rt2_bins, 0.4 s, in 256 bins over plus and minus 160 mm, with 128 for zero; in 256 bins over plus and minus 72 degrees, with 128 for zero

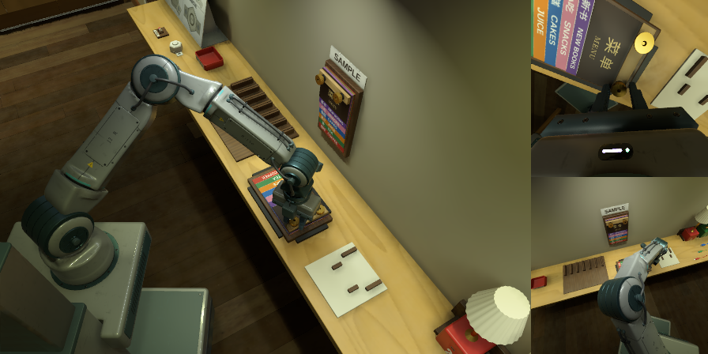R 173 -523 49, 0 1 -100, -50 -86 -1, 35. Base. Camera -407 -466 984, 61 2 -79, 1 -100 -1

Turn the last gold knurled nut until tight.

0 128 128 128 128 127 212 174 128 128 128
